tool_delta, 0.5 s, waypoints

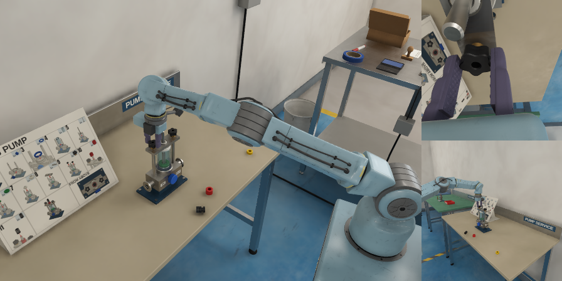R -137 737 974, 0 100 -1, 85 0 -53, 31. Base. Camera 1752, 3 59 80, 100 -5 0

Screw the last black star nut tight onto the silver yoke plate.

R489495503499501588490 B500500500
